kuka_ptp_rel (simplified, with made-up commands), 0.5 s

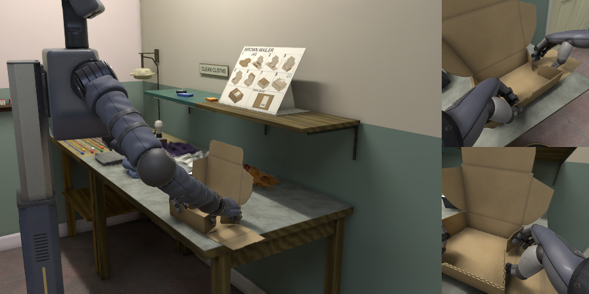R joints 24 55 -68 93 24 0 62, 466 -181 44, 7 56 -83, 95 22 23, 46, tips 14 16 124, 21 77 125, 4 78 125, -12 78 121, -28 80 109. L joints 26 23 -81 108 -4 -65 97, 362 -57 47, -6 -40 -91, -100 -1 7, 0, tips 16 -39 124, 19 -52 124, 5 -50 124, -12 -47 121, -28 -50 110. Torso joints 789. Base. Camera -126 -1492 651, 40 89 -24, 91 -41 0

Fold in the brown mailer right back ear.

R: PTP_REL {A1 -6.87, A2 -1.40, A3 10.14, A4 8.13, A5 -5.31, A6 -9.30, A7 -2.67}
R: GRIP(45.8)
R: SET_index({index_x -0.1, index_y 1.2, index_z 0.0})
L: PTP_REL {A1 -0.05, A2 -0.04, A3 -0.04, A4 0.08, A5 -0.14, A6 -0.13, A7 0.04}
